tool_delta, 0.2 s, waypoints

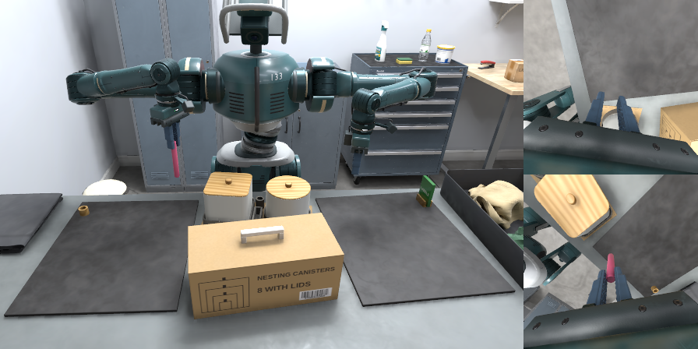R -256 449 977, -1 100 1, -47 0 -88, 15. L 288 528 976, -1 100 -1, -23 -1 -97, 24. Base. Camera 696, 0 49 87, 100 0 0

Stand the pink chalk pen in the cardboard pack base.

R547470497499502500494 L551479505501501492500 B500500500
